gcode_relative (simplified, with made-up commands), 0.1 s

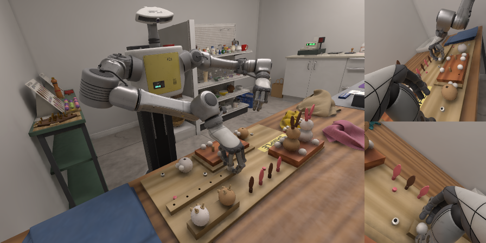R 688 -69 50, 0 0 -100, 100 1 0, 29, tips 15 28 134, 26 73 135, 6 74 135, -11 44 71. L 531 276 138, 1 -26 -97, -71 67 -19, 44, tips 14 -21 134, 26 -81 135, 7 -81 135, -11 -43 72. Base. Camera 1024 -452 441, -79 47 -39, 55 83 -9

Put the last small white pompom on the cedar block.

T1 G91 G1 X-0.1 Y-0.1 Z-0.8 A0.0 B0.0 C0.0 S20.9
T2 G91 G1 X0.0 Y0.0 Z0.0 A0.0 B0.0 C0.0 S44.5
